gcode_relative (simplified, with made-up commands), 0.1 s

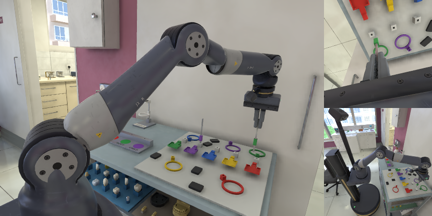R 659 -293 166, 21 0 -98, -1 100 0, 4. Base. Camera -121 -366 383, 81 53 -24, 55 -83 4

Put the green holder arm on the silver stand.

G91 G1 X-5.1 Y22.1 Z4.5 A0.0 B0.0 C0.0 S0.2
